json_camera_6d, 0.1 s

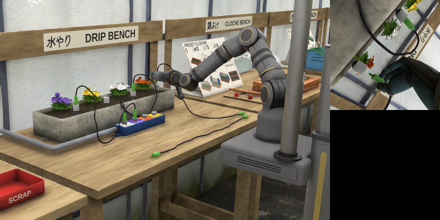R -34 -156 2125, -14 -21 97, -97 -15 -17, 7, tips 12 29 104, 20 49 105, 5 48 105. Base. Camera 580, 3 -96 -26
{"arm": {"position": [-0.034, -0.156, 2.125], "rotation": [-0.181, 0.966, 0.185, -0.974, -0.149, -0.172], "gripper": 0.007, "thumb": [0.012, 0.029, 0.104], "index": [0.020, 0.049, 0.105], "middle": [0.005, 0.048, 0.105]}, "base": [0.000, 0.000, 0.000]}

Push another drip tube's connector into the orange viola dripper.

{"arm": {"position": [-0.034, -0.156, 2.125], "rotation": [-0.180, 0.966, 0.185, -0.974, -0.149, -0.172], "gripper": 0.000, "thumb": [0.014, 0.048, 0.096], "index": [0.018, 0.040, 0.102], "middle": [0.005, 0.042, 0.101]}, "base": [0.000, 0.000, 0.000]}
